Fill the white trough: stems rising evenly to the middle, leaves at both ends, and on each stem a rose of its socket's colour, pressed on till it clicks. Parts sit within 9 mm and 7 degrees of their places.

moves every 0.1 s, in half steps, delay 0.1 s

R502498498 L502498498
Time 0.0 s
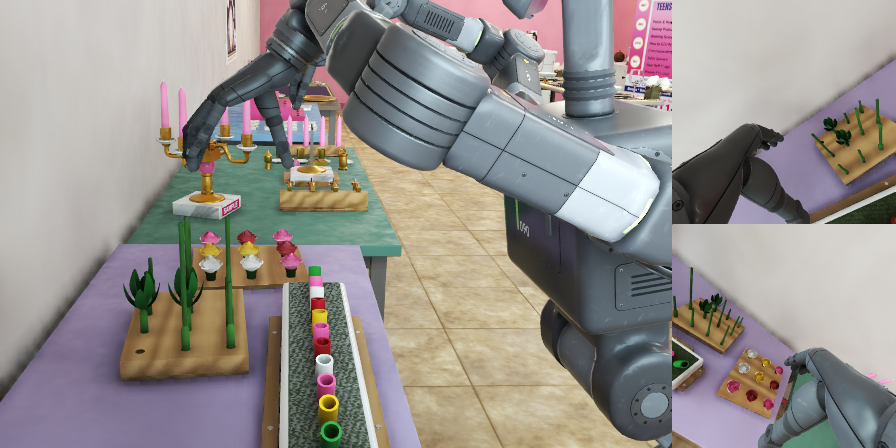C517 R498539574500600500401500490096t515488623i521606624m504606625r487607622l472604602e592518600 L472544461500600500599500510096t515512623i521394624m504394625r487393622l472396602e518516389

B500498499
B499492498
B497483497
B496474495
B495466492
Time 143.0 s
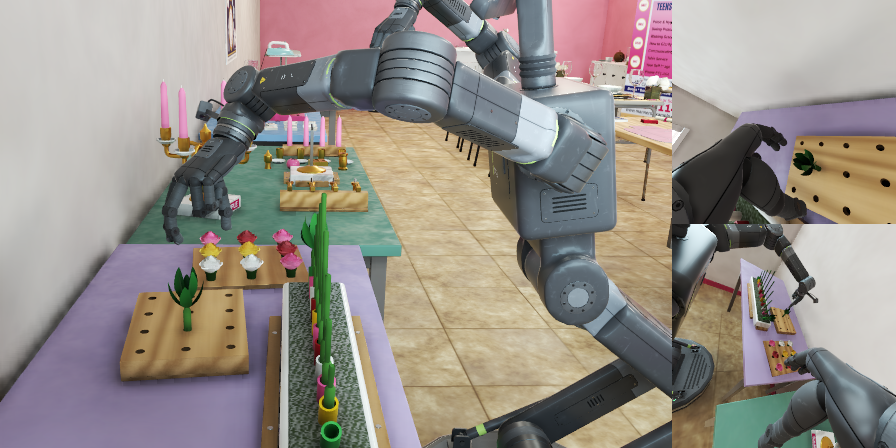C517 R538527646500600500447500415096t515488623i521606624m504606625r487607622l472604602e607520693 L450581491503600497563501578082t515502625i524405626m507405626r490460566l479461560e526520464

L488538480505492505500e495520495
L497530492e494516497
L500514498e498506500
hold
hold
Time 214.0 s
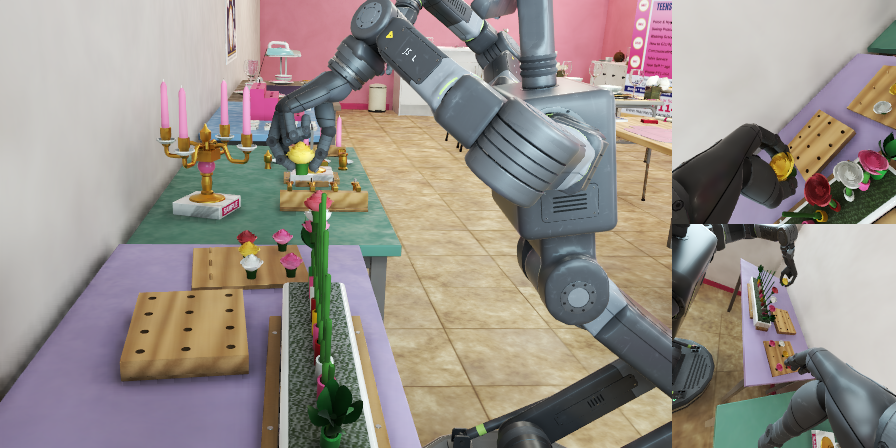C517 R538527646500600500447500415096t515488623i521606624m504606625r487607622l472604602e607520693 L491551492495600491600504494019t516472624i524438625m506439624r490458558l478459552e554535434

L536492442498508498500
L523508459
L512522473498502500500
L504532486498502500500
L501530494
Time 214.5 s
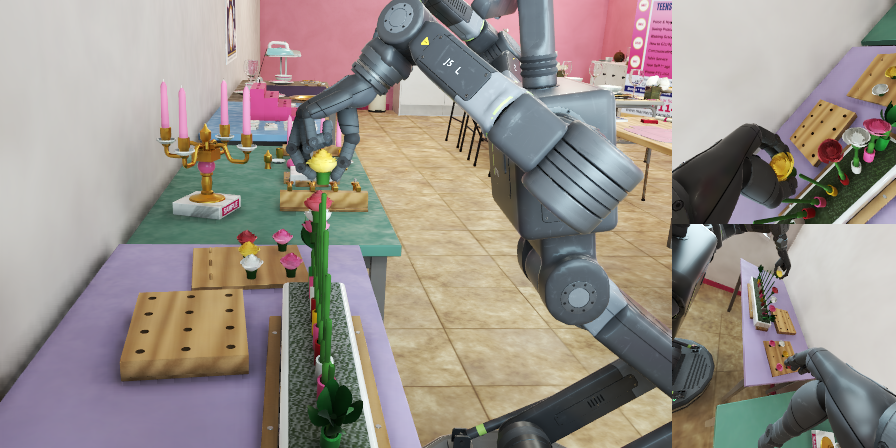C517 R538527645500600500447500415096t515488623i521606624m504606625r487607622l472604602e607520693 L498553480495599490599504489019t516472624i524438625m506439624r490458558l478459552e569540427

L500518498
L500506500
Lt499496499m500503499r500499499
hold
hold
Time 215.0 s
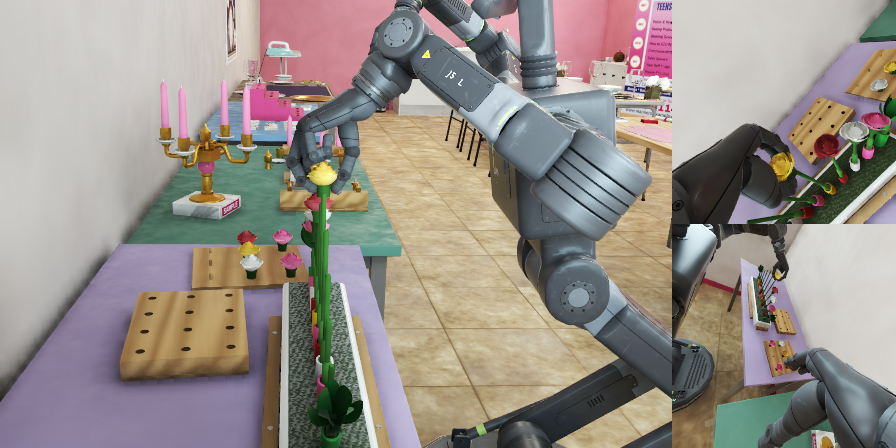C517 R538527645500600500447500415096t515488623i521606624m504606625r487607622l472604602e607520693 L498556479495599490599503488019t515472623i524438625m506440624r490458557l478459552e571541426

Lt501497500i500503500m500501500
L498500502t501498500i500502500r500500501l501500501
Lr500501502
hold
Lt501496499i499503499l500501501
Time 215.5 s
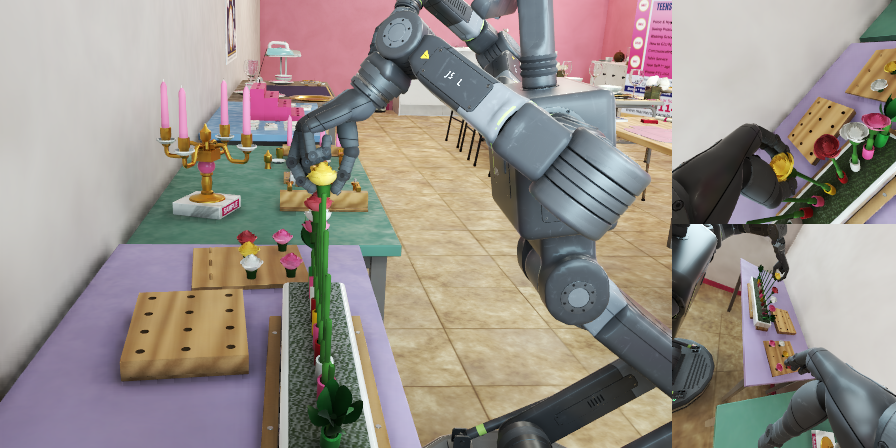C517 R538527645500600500447500415096t515488623i521606624m504606625r487607622l472604602e607520693 L498556480495599490599503489019t515473624i524438625m506440624r490458558l479459553e571541427

hold
hold
Lm500502499
Lt501497500
Li500503500
Lt500496500
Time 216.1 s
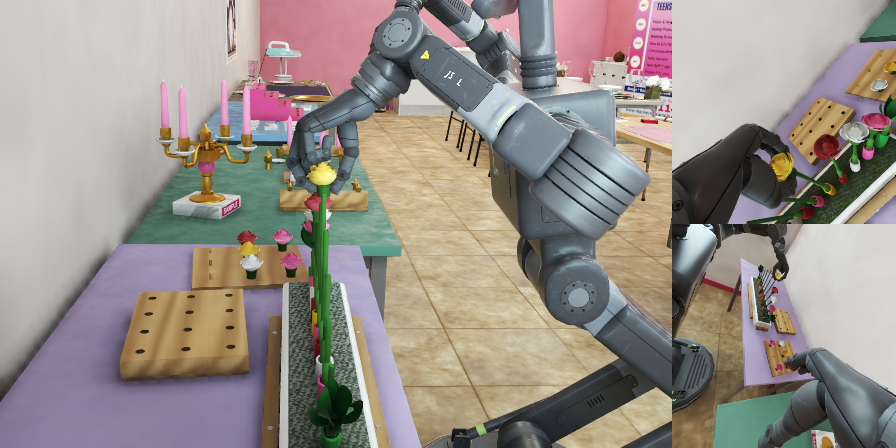C517 R538527645500600500447500415096t515488623i521606624m504606625r487607622l472604602e607520693 L498556480495599490599503489018t515472623i524439625m506440624r490459559l478460554e571541427

hold
L500500500i499504499r500499499l500499499
L498504500502500502500t501495499
L496508499501500504500
L496508499501500504500
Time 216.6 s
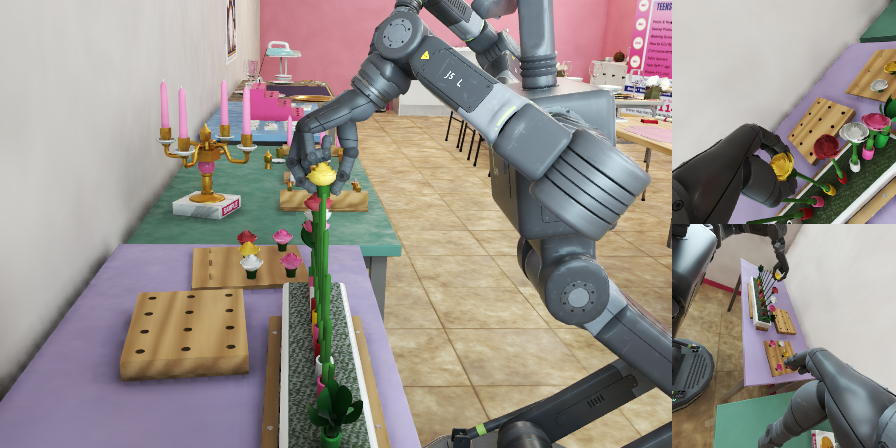C517 R538527645500600500447500415096t515488623i521606624m504606625r487607622l472604602e607520693 L498557480495599490599504489018t515473624i524438626m506440624r490458558l478459553e571542426

L498506498501500504500
L498506498502500502500t501495499
L500506500r500500499
L500506500
L500508500
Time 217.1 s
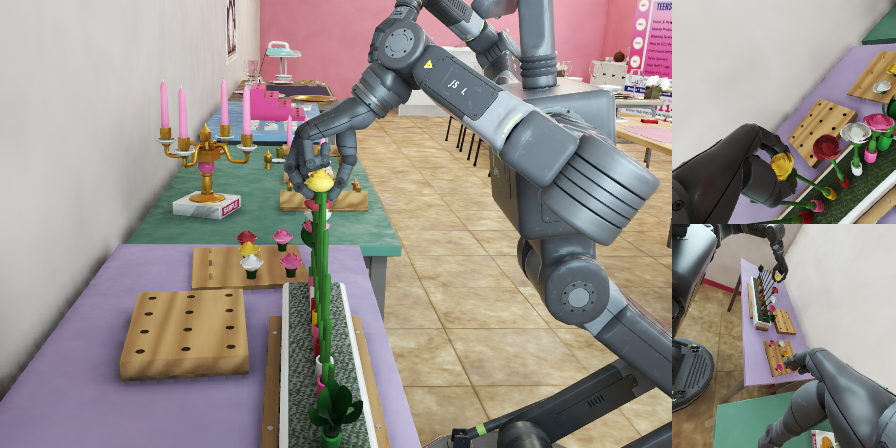C517 R538527645500600500447500415096t515488623i521606624m504606625r487607622l472604602e607520693 L497559480492599491599507489018t515472624i524438626m506440624r490458558l478459553e573543426

L500508498
L500506498
hold
hold
hold
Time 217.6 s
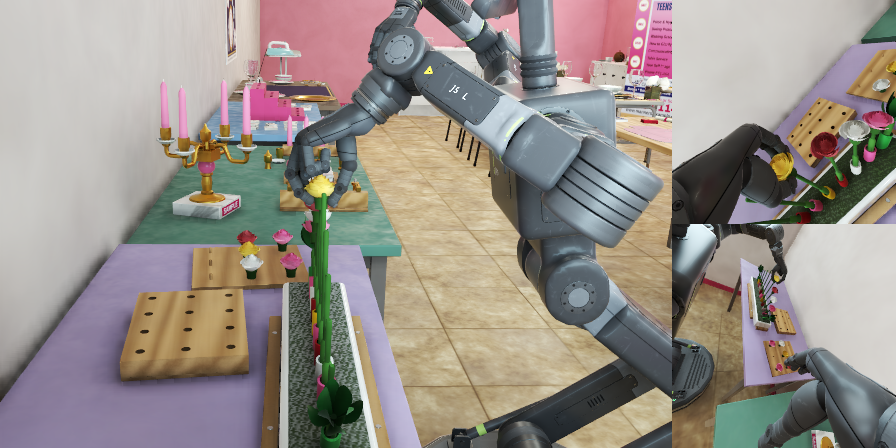C517 R538527645500600500447500415096t515488623i521606624m504606625r487607622l472604602e607520693 L497561479492599491599507489018t515472624i524438626m506440624r490458557l478459553e574543426

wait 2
L500504500t501497500i500503500
L500508500t500499500i500501500m500501500
Lt500501500i500499500m500499500
Lt500501500m500498500
Lt500502500i500498500m500497500
L500498500t500502500i500498500m500497500
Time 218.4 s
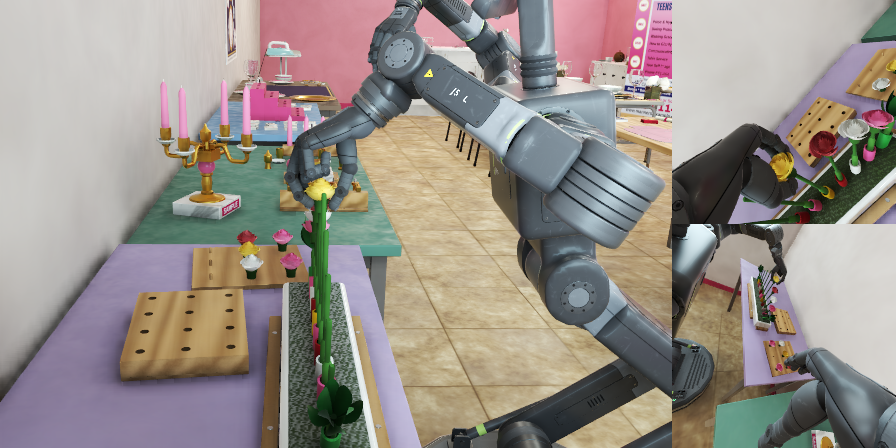C517 R538527645500600500447500415096t515488623i521606624m504606625r487607622l472604602e607520693 L497562479492599491599507489021t515474624i524436626m506439624r490458557l478459553e574543426

L500488500498500498500t500508500i499489499m500489500r500500502l500500502
L500476502499500494500t500513500i499485499m500484501r500500504
L501466504497500492500t500514500i500485499m500483501r500501503l501502503
L501460506497500490500t500508500i500491500l501502503
L501464506497498490500t500503500r500500502l500500503
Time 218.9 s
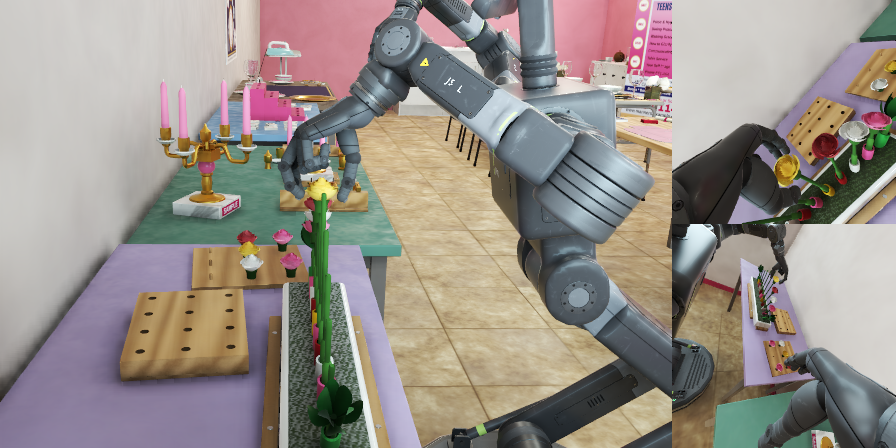C517 R538527645500600500447500415096t515488623i521606624m504606625r487607622l472604602e607520693 L498557480497599490599502489054t515488624i524419625m507420625r490459561l479460555e569541427

L501472504r500500502l500500503
L500484502499500496500
L500492500r500500502
hold
Lr500500502l500500501
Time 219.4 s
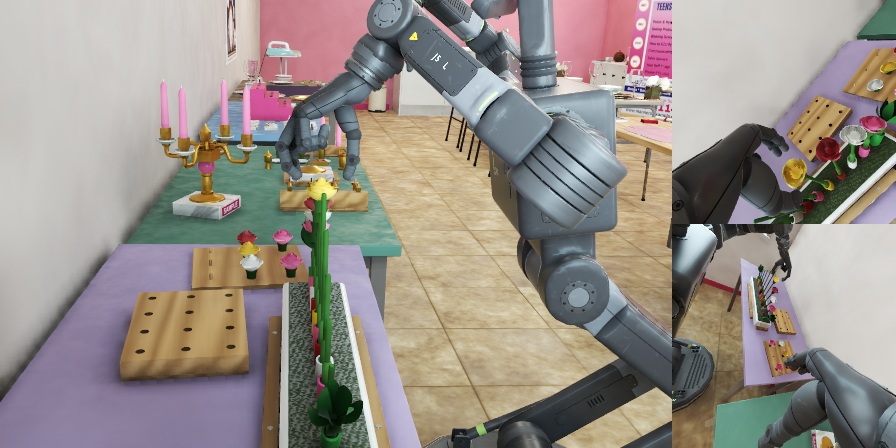C517 R538527645500600500447500415096t515488623i521606624m504606625r487607622l472604602e607520693 L498552481502599489599497489057t515490624i524417625m507418625r490459563l478461559e565539429

Lr500501501
Lr500501501
Lt500496500i500503500m500503500
Lt500491500i500508500m500509500
Lt500488500i500512500m500512500
Lt500489500i500512500m500512500
Lt500490500i500512500m500511500
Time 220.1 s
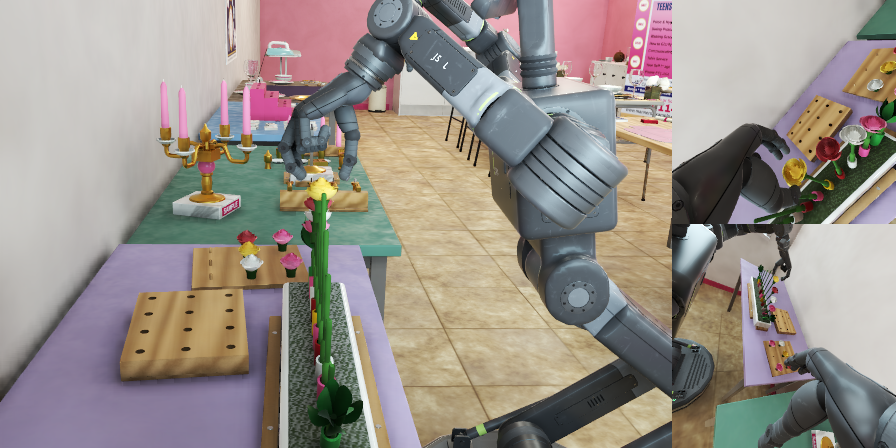C517 R538527645500600500447500415096t515488623i521606624m504606625r487607622l472604602e607520693 L498552481502599489599497489041t515482624i524425626m507426625r490460566l478461560e565539428

Lt500491500i500506500m500505500
Lt500497500i500505500m500504500
Lt500497500
Lt500498499i500503499m500503499
Lt501492498i499505498m500505498r500500498l501500498
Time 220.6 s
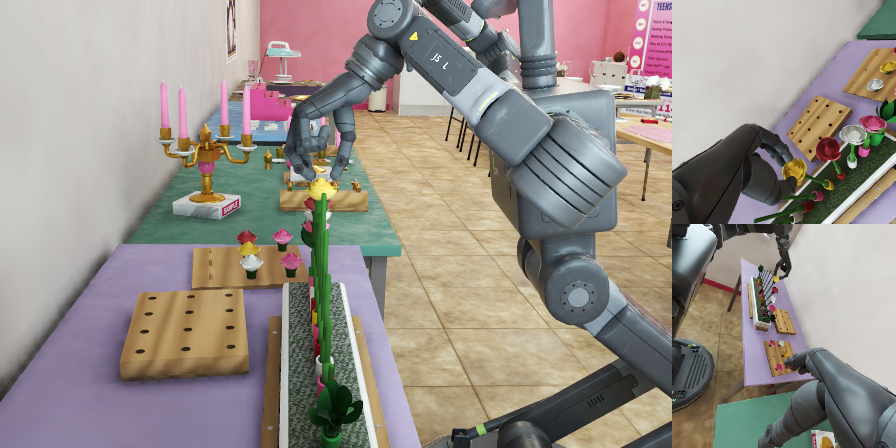C517 R538527645500600500447500415096t515488623i521606624m504606625r487607622l472604602e607520693 L498552481502599489599497489019t515471624i524437626m507437626r490460566l478461560e565539428

L500500500t500499500i500501500m500501500r500500501l501500500
L500504500t500497500i500501500m500501500r499500500l500500499
L498508498t499503501i501497501m500497501r500500501l500500501
L498512498502500500500
L500512498
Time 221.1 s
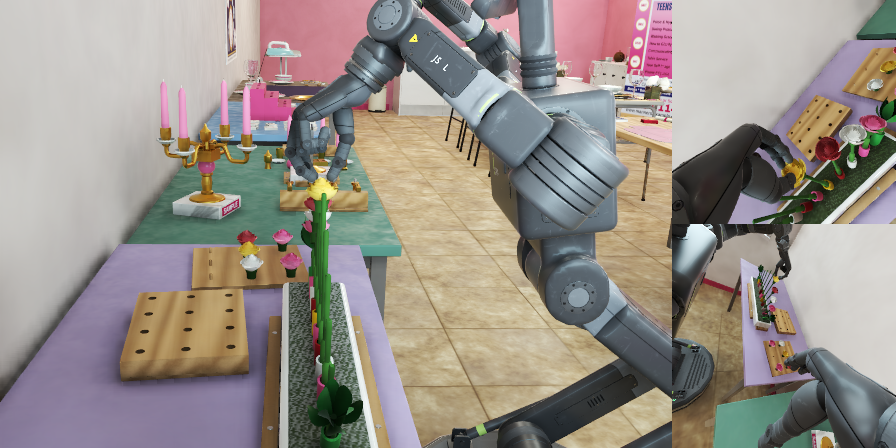C517 R538527645500600500447500415096t515488623i521606624m504606625r487607622l472604602e607520693 L498553480502599489599497489013t515467624i524439625m507439625r490460565l479461559e565539428

L502514498
L500516498
hold
L499512496m499502500
hold
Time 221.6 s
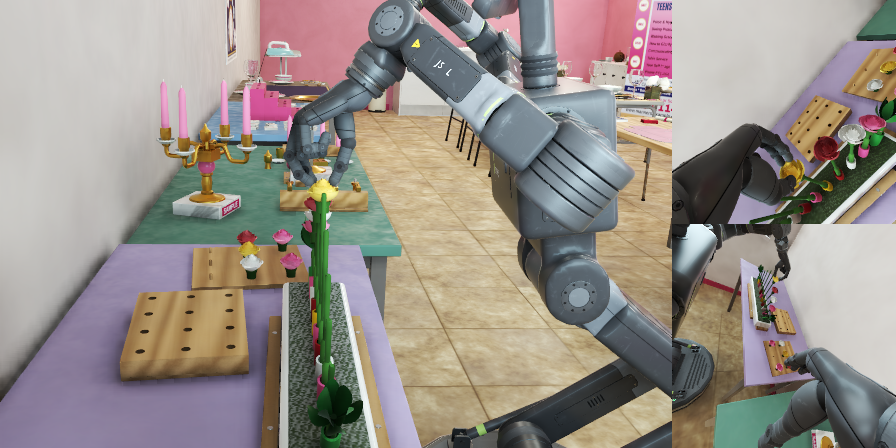C517 R538527646500600500447500415096t515488623i521606624m504606625r487607622l472604602e607520693 L498554481501599490599498489018t514470624i524437625m506436625r490460566l479461560e566540428

Lt501499501m500503500
Lt501497500i499502500
Lt502493498i499504499m500504498r500500498l500500498
Lr500500497
Lt501495499m500504499l501500497
L499510496t501496499i500500499m500504499r500500498
L500494498t501504501i501493501m500496500l500500499
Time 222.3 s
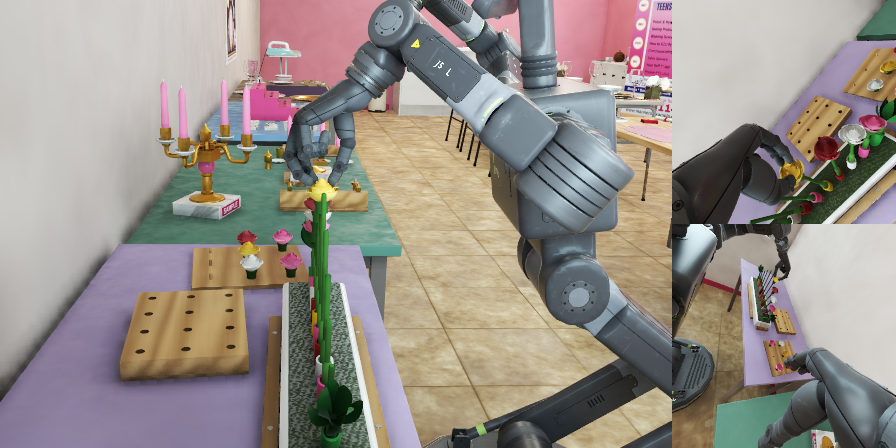C517 R538527646500600500447500415096t515488623i521606624m504606625r487607622l472604602e607520693 L498554481501599490599498489016t514469624i523440625m506435625r491460563l479461557e566540428

L500478502t500518502i501479502m500483501r500500502l500500502
L496470512500498500500t500528501i500471501m500474500
L497474526500496502500t500524499i499477499m500479499
L496488544500492502500t500513499m500489499r499500502l500500502e465478520
L494504562500488500500l500500501e454476524
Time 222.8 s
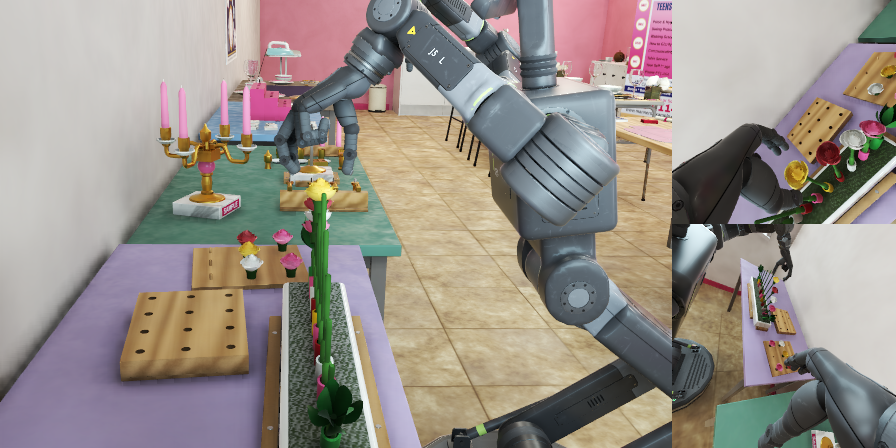C517 R538527645500600500447500415096t515488623i521606624m504606625r487607622l472604602e607520693 L497549483501599490600498490066t515493625i524412626m506412625r491460564l479461558e562538430

L488520579502484502500r500500501e439476534
L482532588502480502500
L480536592502478502500
L478542594502474502500
L476542594501472504500e418480576
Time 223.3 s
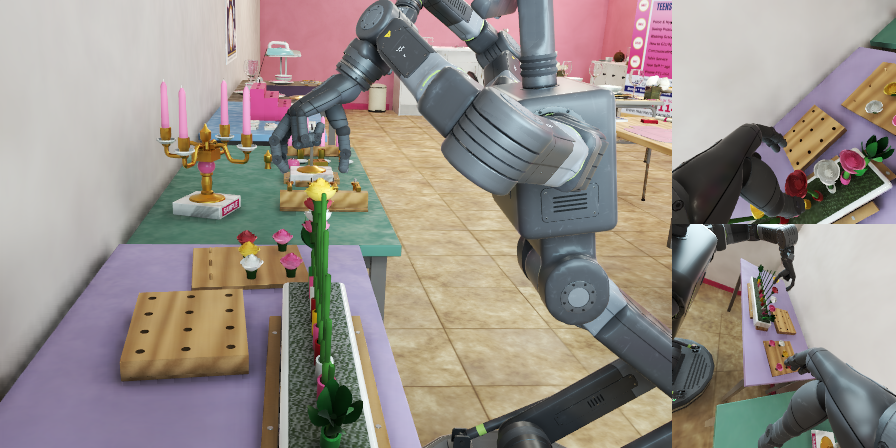C517 R538527646500600500447500415096t515488623i521606624m504606625r487607622l472604602e607520693 L494555504501600490600499506075t515498625i523408625m506408625r490460566l479461560e545532440

L474544591503470504500e429466582
L472544591503470504500e436456589
L471546587504468502500e445458598
L469548585503468504500e450462602
L467550584503468504500e455468613
